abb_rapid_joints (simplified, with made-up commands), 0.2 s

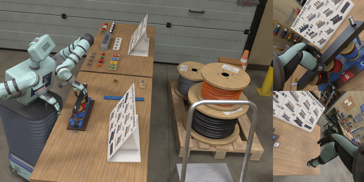R joints 143 94 -93 117 -114 94 -154, 503 -260 1081, 0 0 -100, 100 0 0, 66, tips 12 0 105, 18 79 106, 3 79 105. L joints 148 44 -100 121 127 -105 156, 447 36 975, 0 6 -100, -91 -40 -2, 27, tips 12 -19 105, 20 -59 106, 3 -58 106. Torso joints 126. Base. Camera 1437 -1107 2085, -37 73 -58, 87 49 6
T_ROB_R: MoveAbsJ [143.0,94.0,-93.3,117.5,-113.7,94.5,-154.5], v10, fine, tool0;
T_ROB_R: g_MoveTo 66.0;
T_ROB_R: Set_thumb [12.4,0.0,104.8];
T_ROB_R: Set_index [17.8,78.6,105.7];
T_ROB_R: Set_middle [2.9,78.6,105.4];
T_ROB_L: MoveAbsJ [148.2,44.3,-100.1,120.6,127.1,-104.6,156.5], v10, fine, tool0;
T_ROB_L: g_MoveTo 27.3;
T_ROB_L: Set_thumb [11.7,-18.6,104.6];
T_ROB_L: Set_index [19.9,-58.8,105.6];
T_ROB_L: Set_middle [3.0,-58.3,105.9];
Set_torso [126.4];
Set_base [0.0,0.0,0.0];

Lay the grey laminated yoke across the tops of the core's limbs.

T_ROB_R: MoveAbsJ [143.1,93.8,-93.2,117.3,-113.7,94.6,-154.5], v10, fine, tool0;
T_ROB_R: g_MoveTo 65.7;
T_ROB_R: Set_thumb [12.5,0.9,104.8];
T_ROB_R: Set_index [17.7,78.0,105.7];
T_ROB_R: Set_middle [2.9,78.8,105.4];
T_ROB_L: MoveAbsJ [147.9,48.0,-98.3,120.3,127.2,-105.3,150.5], v100, fine, tool0;
T_ROB_L: g_MoveTo 39.2;
T_ROB_L: Set_thumb [12.7,-10.6,104.6];
T_ROB_L: Set_index [19.9,-65.8,105.6];
T_ROB_L: Set_middle [4.0,-66.3,105.9];
